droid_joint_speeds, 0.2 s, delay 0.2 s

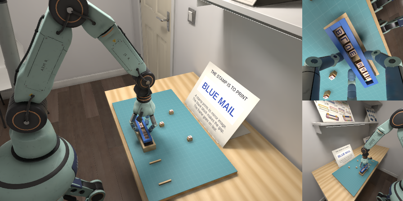R joints 0 19 122 -3 32 -117, 374 -8 75, -4 -2 -100, -48 88 0, 45, tips 0 -28 145, 30 18 146, -25 12 145. Torso joints 252. Base. Camera 169 -698 755, 26 76 -60, 94 -35 -3

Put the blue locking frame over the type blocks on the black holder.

[0.00, 0.03, 0.00, 0.00, -0.03, 0.00, 0.79, 0.000, 0.000, 0.000, 0.000, 0.000, 0.000, 0.000, 0.000, 0.000, 0.000, 0.000, 0.000, 0.00]
